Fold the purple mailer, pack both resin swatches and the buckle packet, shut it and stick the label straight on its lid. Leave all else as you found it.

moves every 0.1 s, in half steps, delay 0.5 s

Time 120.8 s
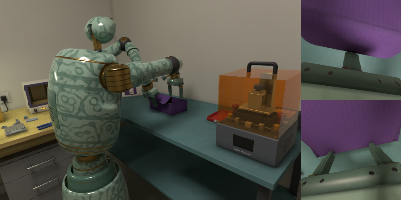C516 R541587564500600501439499579090e530526492 L507593537527594521560500420000e464496574

L518532517
L513544513
R497504499 L513546513
R492476496 L511536509
R482448488 L507524507
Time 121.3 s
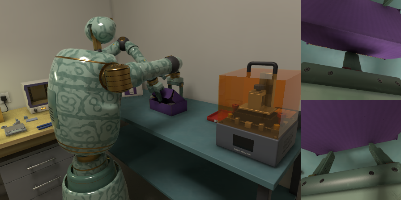C516 R542586564500600501439499579090e529526492 L516589543527594520560500420000e462496578

R463450470 L501512502
R445478458
R459508468
R482524488
R496520498
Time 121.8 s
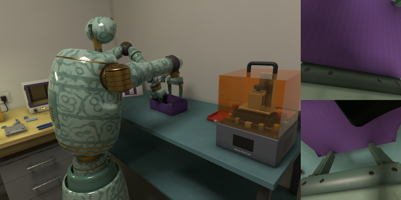C516 R540584564499600501439499579090e530525492 L519599546528594520560499420000e464503578

hold
hold
R498510501 L496476498
R501512504 L492452496
R499512503 L486436490
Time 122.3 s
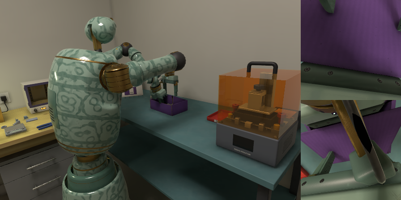C516 R532581557500600501439499579090e536520484 L519600546528594520560499420000e465504578

R499510498 L478432488498500501526
R499510498 L459422494489500505500
R499508498 L443416512478502507500
R496512498 L447426550471502510500
R496516498 L462442586468502510500
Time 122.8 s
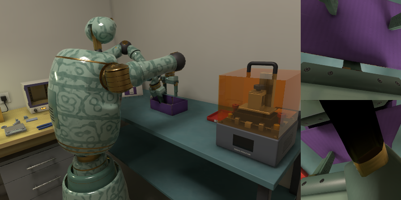C516 R532582558500600501439499579090e535521485 L518594545528594520560499420000e463501578

R497520499 L476456603469504511500
R497520499 L480466603471504510500
R499522498 L487470591475502510500
R499522498 L489476577478502507500
L493484546
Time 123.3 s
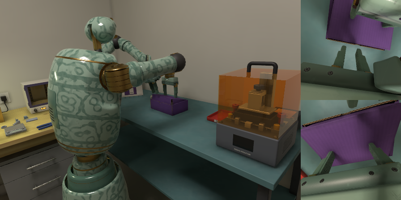C516 R532585557500600501439499579090e536523484 L506573554522598502560488421026e442493595

R500502500 L497496517497500502500
R500476500
R500452500
R499458498
hold
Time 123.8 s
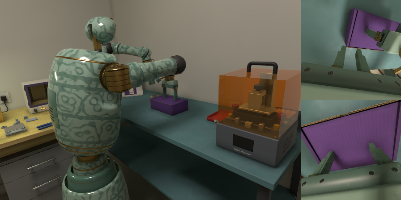C516 R531589557499600501439499579090e536525484 L503566575515597481559475423026e426501607

hold
hold
R500484486500500500460
R499468469500500500460 L504498502501500497500
R497458456500500500460 L529498514504496485500
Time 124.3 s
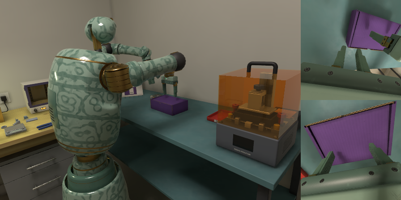C516 R531582557500600501439499579090e536521484 L503566575515597481559476423026e426501607

R491458451500496500476 L556498530509494470500
R477462445500478500500 L576494541511494459500
R462472441500458500500 L585488544512496453500e500522507
R450482440498442501500 L588478542511500449500e498524508
R441490441498434501500 L588468537512506443500e492534513
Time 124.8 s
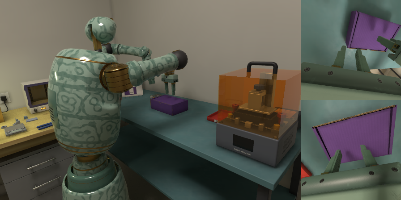C516 R532578553500600501439499579036e537519481 L505566576517597481559475423026e426501607

R436494442498432501500 L585460532513514441500e490538514
R435494443498432501500 L581448523513520438500
R434496441499430503500 L571438512516526434500
R435496443499430503500 L561430505516530431500
R438496443498434501500 L551408507518526423500
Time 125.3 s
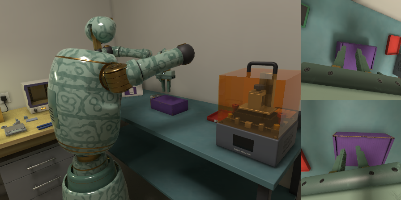C516 R523571538500600501417500555026e543512469 L526563586553584490548461422026e427506609

R440496447500438500500 L541388511517518414500
R448498455500446500500 L521390520516508417500
R458498463498456501500 L504400534517498426500
R462498468498460501500 L492414549522490432500
R460496466498460501500 L484434559536480439500
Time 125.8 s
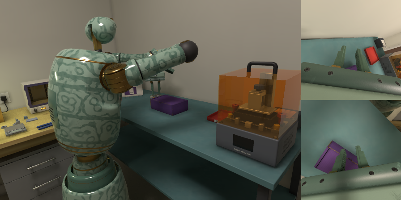C516 R505569522500600501400500490026e545508460 L546545590591536481499456410026e424521613

R464496469498464501500 L478462563553472450500
R479498480498478501500 L479502555572470468500
L484532540583472483500
L486548519585480493500
L485556503584490496500
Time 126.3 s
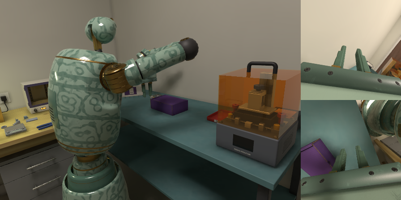C516 R495569512500600501411501453026e545506459 L548521598597481483479480404026e423540613

L484564494583498502500
L485576488581502506500
L483582490578506508500
L482590491574508513500
L481594501569506516500
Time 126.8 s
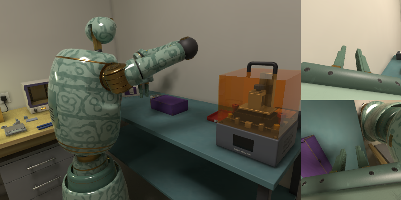C516 R491569509500600500419500442026e544505459 L543528608594471483502556417026e419550611

L480594509564506517500e494470506
L480588516557504517500
L482570520546502515500
L491538511526500509500
L498510504509500503500
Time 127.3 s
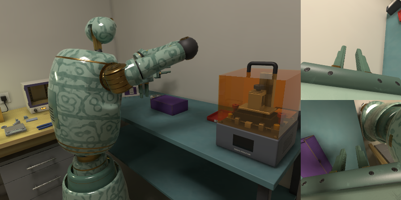C516 R491569509500600500419500442026e544505459 L540548606594494468495594467026e416545613

hold
hold
B500499499
B502495492
B506488481
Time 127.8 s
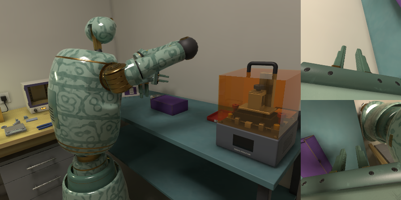C516 R491569509500600500419500442026e544505459 L536566610593517467484599506026e415540614

B509480469
B512472458
B514466449
B516461441
B517457435
B518454431
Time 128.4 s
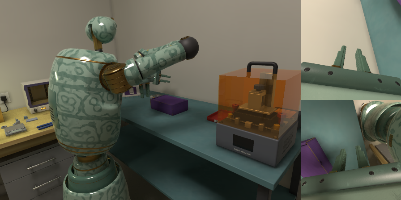C516 R494569506500600500417500444026e546505454 L541566605592517465484599506026e421540613

B518453430
B518453431
R497498499502500499500 B517455433
B516459438
B515464445
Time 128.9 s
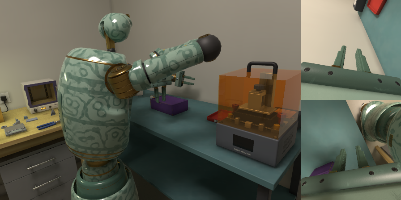C516 R516569478500600500408500461026e556505418 L582566566583517448486599509026e465540597

B513470454
B510477465
B506485476
B503492488
hold
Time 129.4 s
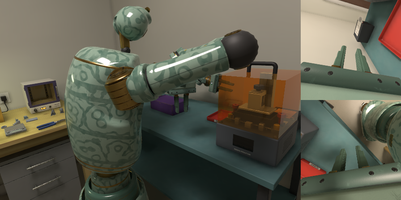C516 R535569436500600501401500485026e559505368 L620566506568517429488599513026e515540565

hold
hold
hold
L503522479500498500500
L508550461501496502500
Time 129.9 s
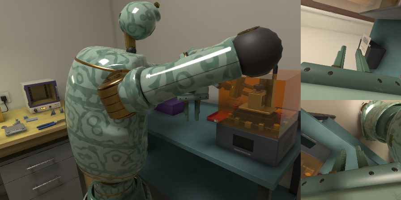C516 R540569416500600501400500497026e556505345 L633566475559517421490599514026e535540546

L511568449503494501500
L514570445503494501500
L517568450
L520558462501498502500
L514536478
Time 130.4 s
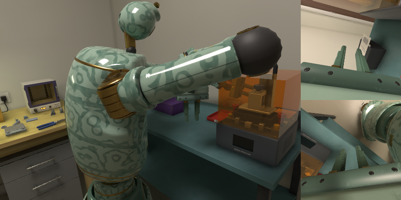C516 R539569416500600501400501497026e556505345 L633567474560517422490599514026e535541546

hold
hold
hold
L509502492
L521504481
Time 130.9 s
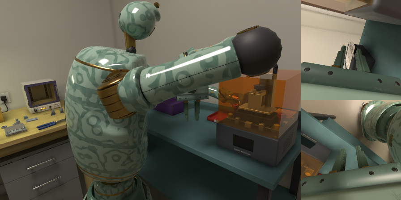C516 R540569416500600501400501497026e556505345 L637585461562519424488598514026e541553535

L525504473
L523502473
L513500484
hold
hold
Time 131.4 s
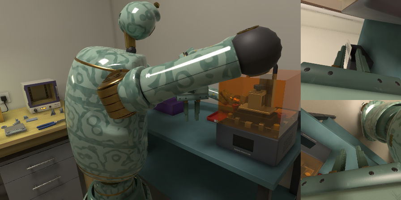C516 R540569417500600501400500497026e556505345 L639587459562519424488598515026e543555530

L498500501500500500474
hold
hold
hold
hold
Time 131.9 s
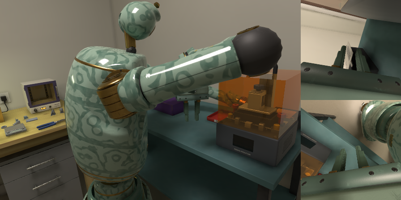C516 R540569416500600501400500497026e556505345 L644588455562519424488598515026e546555526

hold
L499474498
L497448502
L481432515
L464436532499500498500
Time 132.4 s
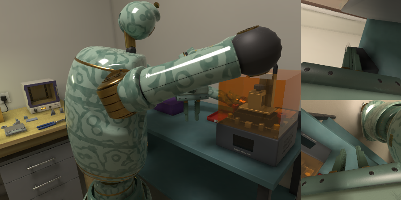C516 R540569416500600501400500497026e556505345 L643588455562519424488598514000e546555526

L448450547496506498500
L435464558492514496500
L429468563491516494500
L426470562491518494500
L429470560491518494500
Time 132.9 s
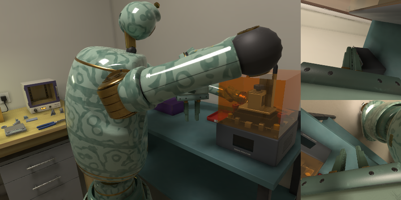C516 R540569416500600501400500497026e556505345 L642579456562519424488598515000e545550530

L434474556491516494500
L443476551491514494500
L451482542492512496500e463488527
L471488525496508498500
L488494508
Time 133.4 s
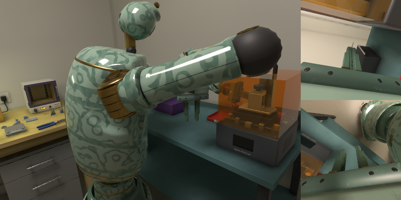C516 R540569417500600501400500497026e556505345 L626569471555513418493599510000e532546548

hold
hold
hold
hold
B499502503
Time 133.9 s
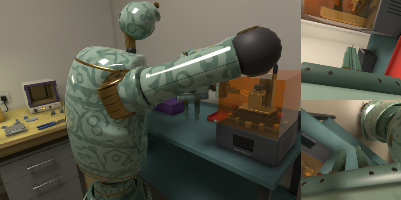C516 R540569417500600501400500497026e556505345 L612564483547505412498600505000e521543556

B497507512
B494515526
B490524540
B487531552
B484536561
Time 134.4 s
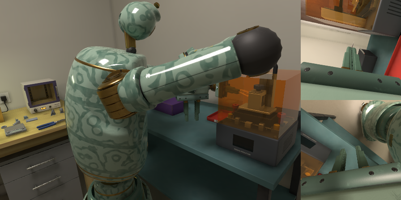C516 R540569417500600501400500497026e556505346 L612564483546505412498600505000e520543557

B482540568
B480543574
B480545576
B480544576
B481542572
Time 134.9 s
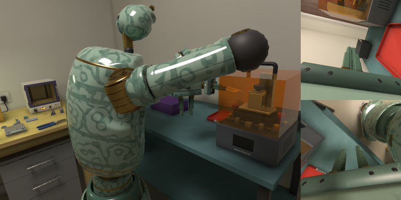C516 R536569435500600501401500486026e560505366 L601564509556505417497600504000e502543572

B482539567
B485535558
B487528548
B491521535
B495513522
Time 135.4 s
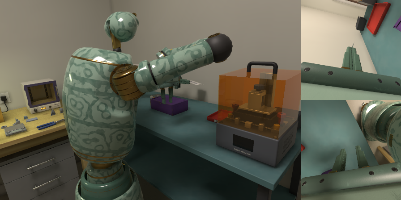C516 R519569478500600501408500460026e560505418 L562564567576505435496600503000e450543601

B498505509
hold
hold
hold
hold
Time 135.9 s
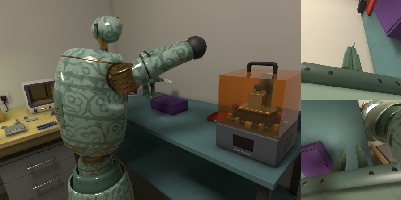C516 R499569506500600501418500443026e552505456 L523564602587505451496600502000e407543613

hold
hold
L496502469500508500500
L491504436500518500500
L488506411500526500500
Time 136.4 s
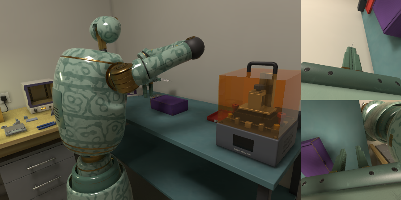C516 R497569508500600501419500441026e551505458 L520564604588505453495600502000e403543613

R504498502500504500500 L487506402500528500500
R524500525500518500500 L486508394500530500500
R550500548500536500500 L485510389500534500500
R568500568500550500500 L484510387500534500500
R579498577499558498500 L484512390500532500500
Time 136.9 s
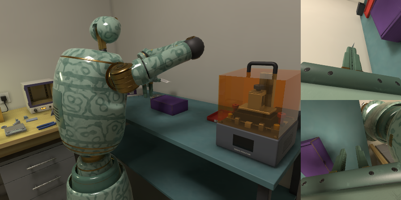C516 R497569508500600501419500441026e551505458 L519565595584505446496600503000e404544613

R584498585499564498500 L487528405500520500500
R589498592501566497500 L491546426e517522493
R586502599501568497500 L494560456
R578506604501568497500 L497562481
R560514609502566496500 L497552495501502502500
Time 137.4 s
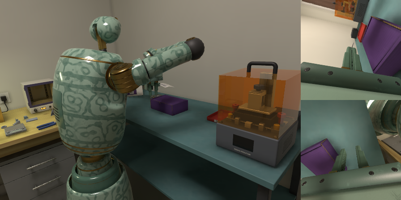C516 R506569517499600501408500462026e551507459 L516567570567505426497600504000e408546613

R541518607502562496500 L498532501
R527518597503554498500 L500514500
R518516584503546498500 L499502498
R509510552501528497500
hold
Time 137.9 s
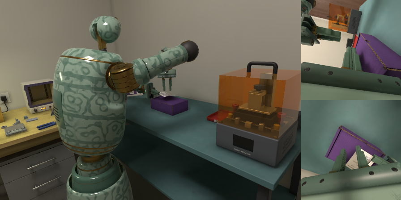C516 R530570545499600499404500527026e544511477 L514581553560505420497600504000e413554610

hold
hold
R492526503
R486552507
R487562506
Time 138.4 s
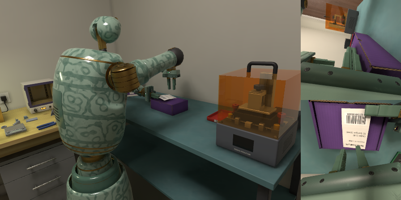C516 R535574565499600499421500562026e533516493 L514583554560505420497600504000e414555610

R496554501
R499542498
R499530498 L499498498500500500514
R497516499 L500492500
L500488500
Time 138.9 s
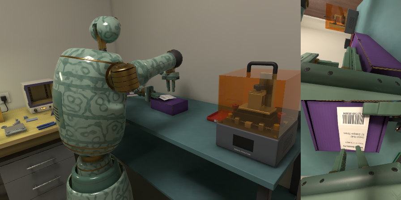C516 R534579566500600499421500561026e533519494 L514583554560505420497600504000e414555610

L500490500
L496496505
L479498526
R499506498 L460492551
R495488496 L449470568
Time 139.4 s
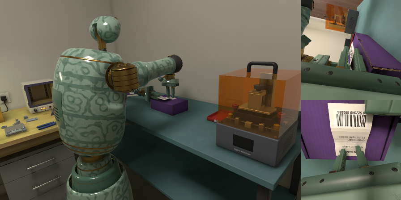C516 R533589566500600500421500562026e533525494 L513583553560505420496600504014e414554610

R486472490 L447450572
R466480475 L439448577499500498500
R453506462 L433456584499500498536
R465524473 L433466586
R486526490 L435470583
